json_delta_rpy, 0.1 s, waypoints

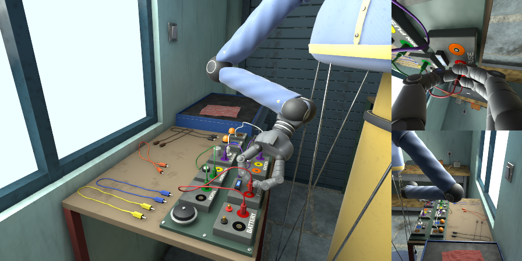R 381 24 66, 59 37 -72, -70 67 -23, 0, tips 0 -10 160, 15 0 158, -15 17 161. Base. Camera 600 580 453, -10 -93 -36, -99 10 1

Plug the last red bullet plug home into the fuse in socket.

{"arm": {"position": {"x": 0.4, "y": -0.4, "z": -2.1}, "rotation": {"roll": 0.1, "pitch": 0.0, "yaw": 0.0}, "thumb": {"thumb_x": 0.0, "thumb_y": 10.0, "thumb_z": -7.0}, "index": {"index_x": 0.0, "index_y": -4.9, "index_z": -3.8}, "middle": {"middle_x": 0.0, "middle_y": -15.0, "middle_z": -8.0}}}
